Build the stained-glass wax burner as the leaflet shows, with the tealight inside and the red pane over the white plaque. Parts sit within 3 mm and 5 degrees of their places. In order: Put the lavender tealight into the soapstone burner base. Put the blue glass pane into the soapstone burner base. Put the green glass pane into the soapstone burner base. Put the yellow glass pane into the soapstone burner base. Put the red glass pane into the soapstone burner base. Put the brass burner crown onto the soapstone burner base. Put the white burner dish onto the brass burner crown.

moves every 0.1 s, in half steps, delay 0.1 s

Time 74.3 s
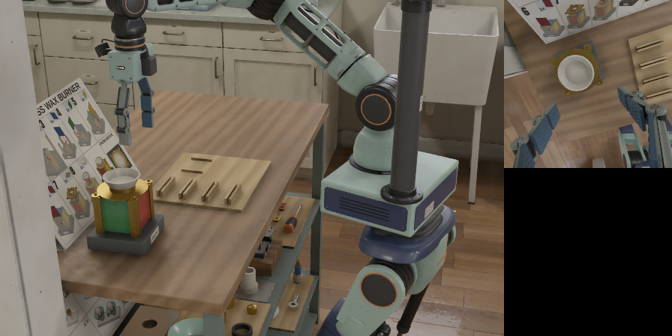C525 R435653632499600499532501595098e508591682

hold
hold
R500500500
hold
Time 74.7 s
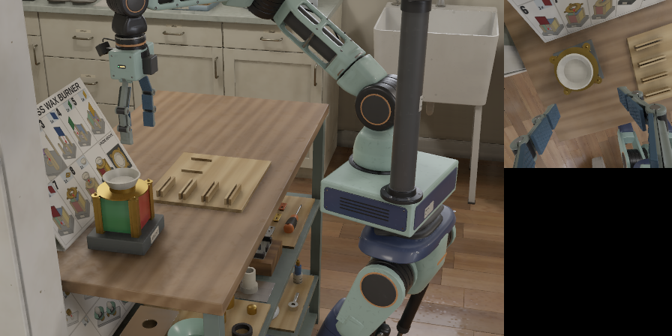C525 R435652632500600499532501595098e508591682

hold
hold
hold
hold
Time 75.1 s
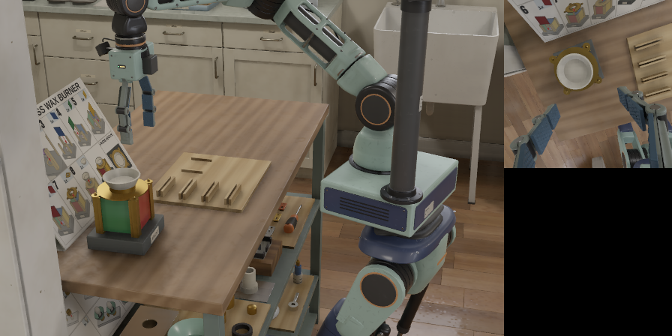C525 R435652632500600499532500595098e508591682

hold
hold
hold
hold
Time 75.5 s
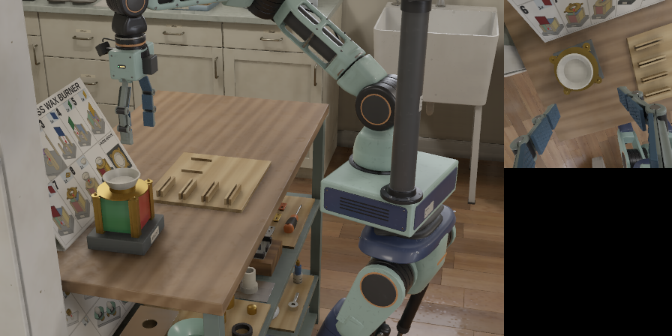C525 R435652632500600499532500595098e508591682

done
